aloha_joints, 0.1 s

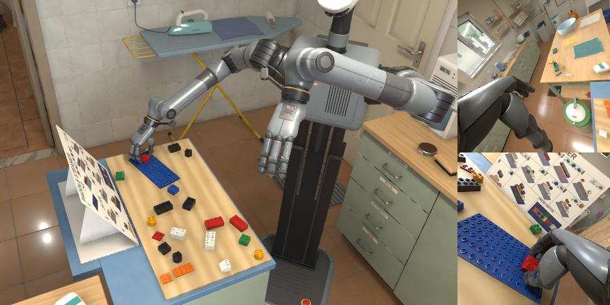R joints -52 41 26 98 67 -30 -9, 187 -654 38, 2 4 -100, 89 -46 0, 31, tips 16 21 124, 26 69 125, 6 69 124, -14 43 56. L joints 104 40 -62 75 -107 91 -124, 592 -44 539, 0 0 -100, -100 0 0, 96, tips 17 13 122, 29 -106 123, 6 -107 125, -18 -107 121. Torso joints 830. Camera 1415 114 1191, -75 -25 -62, -35 94 5
[1.810, 0.695, -1.080, 1.318, -1.870, 1.585, -2.160, 1.00, 0.017, 0.013, 0.122, 0.029, -0.106, 0.123, 0.006, -0.107, 0.125, -0.018, -0.107, 0.121, -0.910, 0.715, 0.454, 1.717, 1.168, -0.527, -0.150, 0.33, 0.016, 0.021, 0.124, 0.026, 0.069, 0.125, 0.006, 0.069, 0.124, -0.014, 0.043, 0.056, 0.830]

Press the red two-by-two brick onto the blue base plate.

[1.810, 0.695, -1.080, 1.318, -1.871, 1.584, -2.160, 1.00, 0.017, 0.013, 0.122, 0.029, -0.106, 0.123, 0.006, -0.107, 0.125, -0.018, -0.107, 0.121, -0.934, 0.720, 0.477, 1.750, 1.166, -0.544, -0.130, 0.48, 0.017, 0.016, 0.124, 0.027, 0.078, 0.124, 0.006, 0.078, 0.124, -0.014, 0.041, 0.062, 0.830]
